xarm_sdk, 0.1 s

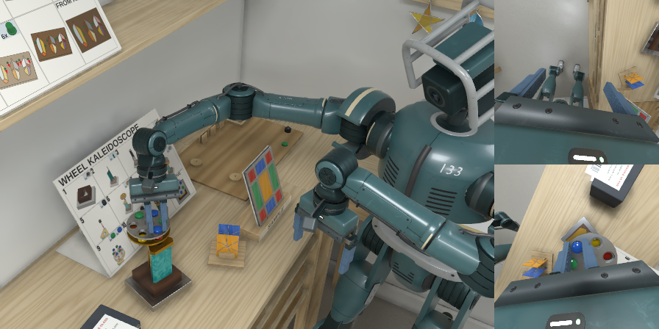R 549 -405 217, 16 30 -94, 88 -47 0, 21. L 415 -31 339, 0 0 -100, 0 -100 0, 110. Base. Camera 1119 415 1145, -58 -55 -60, -72 69 6
right.set_servo_cartesian([548.9, -405.4, 217.5, -179.8, -19.9, 61.7])
right.set_gripper_position(159)
left.set_servo_cartesian([415.2, -31.1, 338.7, 180.0, 0.0, 0.0])
left.set_gripper_position(850)
base.move(0.0, 0.0, 0.0)

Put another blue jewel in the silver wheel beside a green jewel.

right.set_servo_cartesian([548.9, -405.4, 216.8, -179.8, -19.8, 61.4])
right.set_gripper_position(114)
left.set_servo_cartesian([415.1, -31.4, 338.9, 180.0, 0.0, 0.0])
